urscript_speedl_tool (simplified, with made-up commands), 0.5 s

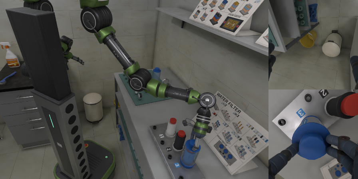R 330 681 541, 0 100 4, 31 -4 95, 46, tips 0 -33 145, 12 30 146, -12 30 146. L -493 646 1302, 34 90 27, -93 37 -7, 126, tips 0 75 145, 12 -74 147, -12 -74 147. Base. Camera 883, 2 56 83, 100 -4 0

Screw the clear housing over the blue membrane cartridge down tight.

right: speedl(in_tool([-0.001, 0.000, 0.000, 0.02, 0.04, -1.66]), a=5)
right: rq_move(162)
right: set_thumb([0.000, 0.000, 0.000])
right: set_index([0.000, 0.002, 0.000])
right: set_middle([0.000, 0.002, 0.000])
left: speedl(in_tool([0.000, 0.000, 0.000, 0.00, 0.00, 0.00]), a=5)
left: rq_move(0)
left: set_thumb([0.000, 0.000, 0.000])
left: set_index([0.000, 0.000, 0.000])
left: set_middle([0.000, 0.000, 0.000])
set_base([0.000, 0.000, 0.000])
